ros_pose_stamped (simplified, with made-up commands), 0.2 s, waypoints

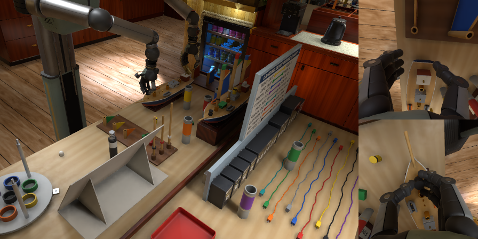R 504 100 949, -9 -2 -100, -96 27 8, 12, tips 0 -14 144, 23 8 145, 0 16 147, -23 10 144. L 536 539 974, -1 5 -100, 99 -13 -1, 63, tips 0 41 145, 23 -40 146, 0 -40 147, -23 -39 146. Base. Camera 1316 -1017 1726, -39 72 -57, 85 51 7
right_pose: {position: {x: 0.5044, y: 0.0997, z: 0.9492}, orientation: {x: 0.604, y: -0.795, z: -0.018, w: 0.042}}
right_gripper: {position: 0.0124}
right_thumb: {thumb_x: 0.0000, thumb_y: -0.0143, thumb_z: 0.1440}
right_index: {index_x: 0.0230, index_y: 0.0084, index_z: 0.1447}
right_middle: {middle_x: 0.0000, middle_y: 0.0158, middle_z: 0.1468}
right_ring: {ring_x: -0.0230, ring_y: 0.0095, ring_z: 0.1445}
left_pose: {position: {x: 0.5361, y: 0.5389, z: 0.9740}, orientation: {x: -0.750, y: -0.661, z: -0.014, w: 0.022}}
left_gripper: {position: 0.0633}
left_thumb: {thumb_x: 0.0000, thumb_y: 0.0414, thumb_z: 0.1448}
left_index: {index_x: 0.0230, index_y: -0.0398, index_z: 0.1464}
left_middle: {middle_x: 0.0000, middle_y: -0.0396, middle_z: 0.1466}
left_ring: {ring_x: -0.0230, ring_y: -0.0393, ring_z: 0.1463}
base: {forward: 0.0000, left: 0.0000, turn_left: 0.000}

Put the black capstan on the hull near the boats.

right_pose: {position: {x: 0.5067, y: 0.0998, z: 0.9335}, orientation: {x: 0.604, y: -0.795, z: -0.017, w: 0.042}}
right_gripper: {position: 0.0000}
right_thumb: {thumb_x: 0.0000, thumb_y: -0.0096, thumb_z: 0.1416}
right_index: {index_x: 0.0230, index_y: 0.0083, index_z: 0.1448}
right_middle: {middle_x: 0.0000, middle_y: 0.0063, middle_z: 0.1432}
right_ring: {ring_x: -0.0230, ring_y: 0.0096, ring_z: 0.1445}
left_pose: {position: {x: 0.5360, y: 0.5388, z: 0.9741}, orientation: {x: -0.750, y: -0.661, z: -0.015, w: 0.023}}
left_gripper: {position: 0.0635}
left_thumb: {thumb_x: 0.0000, thumb_y: 0.0419, thumb_z: 0.1448}
left_index: {index_x: 0.0230, index_y: -0.0397, index_z: 0.1464}
left_middle: {middle_x: 0.0000, middle_y: -0.0400, middle_z: 0.1466}
left_ring: {ring_x: -0.0230, ring_y: -0.0396, ring_z: 0.1463}
base: {forward: 0.0000, left: -0.0001, turn_left: 0.000}
